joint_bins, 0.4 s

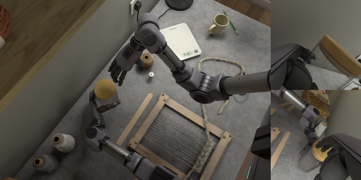R joints 29 -3 104 34 -113 -47, 527 -155 212, -1 0 -100, 37 93 -1, 96, tips 15 -16 121, 26 110 122, 5 112 123, -17 111 119, -41 107 100. L joints 31 -9 50 74 -55 -12, 599 -63 83, -17 -95 -26, -98 17 0, 96, tips 16 15 122, 26 -107 124, 5 -107 125, -16 -107 121, -40 -103 102. Torso joints 540. Base. Camera 328 185 1009, 17 -33 -93, -89 -45 0

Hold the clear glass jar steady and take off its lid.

157 103 67 109 141 90 255 128 128 128 128 128 128 128 128 128 128 128 128 128 128 128 127 128 129 127 128 129 255 128 128 128 128 126 127 128 133 128 129 133 128 129 132 130 128 128 128 128
